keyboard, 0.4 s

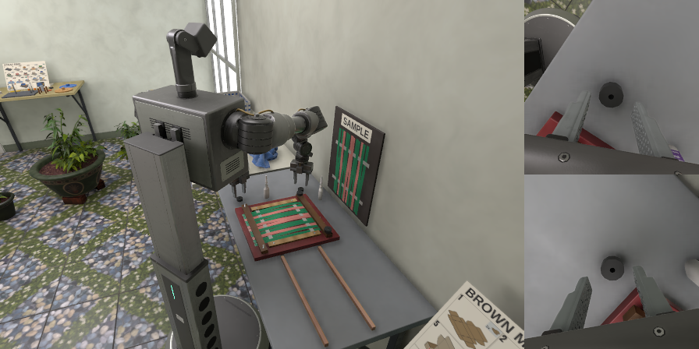R 183 853 1352, 0 100 0, 92 0 -39, 50. L -139 860 1275, 0 100 0, 71 0 70, 50. Base. Camera 908, -1 51 86, 100 3 0

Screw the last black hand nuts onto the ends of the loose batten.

R> f5
